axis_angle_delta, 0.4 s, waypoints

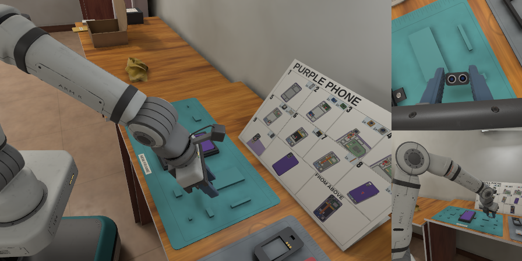R 616 -110 58, 54 2 -84, 3 -100 0, 34. Base. Camera 529 -441 513, 9 75 -66, 100 -7 6

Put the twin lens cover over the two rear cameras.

position: 0.0 7.3 0.0; rotation: 0.01 -0.01 -1.00 25.5; gripper: 3.2
